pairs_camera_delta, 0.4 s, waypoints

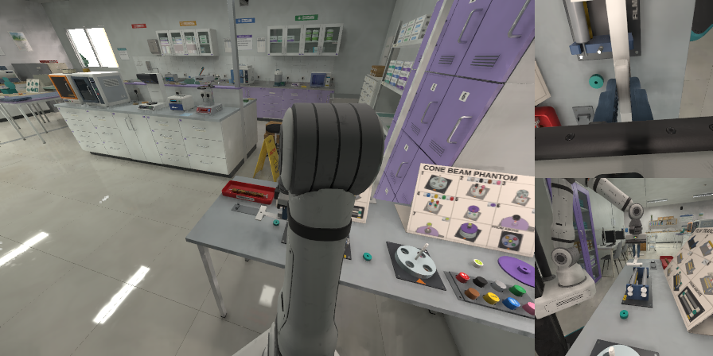R 69 139 702, -1 83 56, -28 53 -80, 13. Base. Camera 638, 0 -83 -55

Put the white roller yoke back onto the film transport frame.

position x=+100 y=+14 z=-3 rotation rx=-0.1 ry=+0.2 rz=-0.7 grip=-6 | base forward=+0 left=+0 turn_left=+0.0
